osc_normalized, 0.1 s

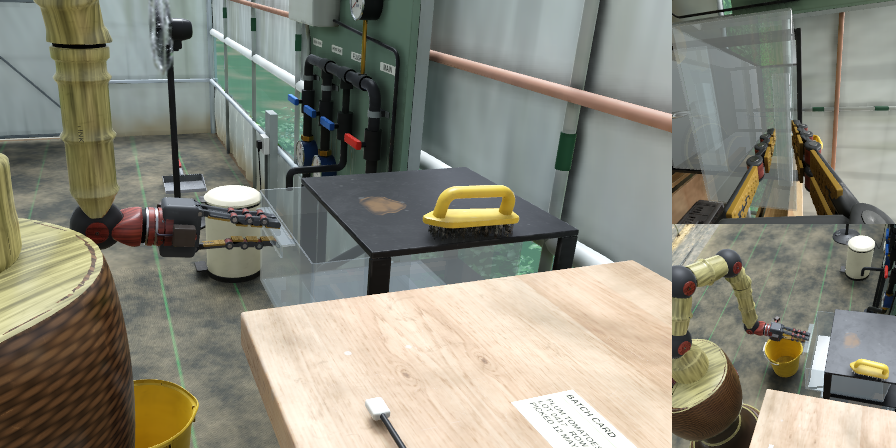R 573 -53 851, 70 -70 -14, 10 -10 99, 25. Camera -317 -603 1282, 84 39 -37, 43 -90 4

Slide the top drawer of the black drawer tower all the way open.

[-0.098, 0.097, 0.000, 0.000, 0.000, 0.000, 1.00]
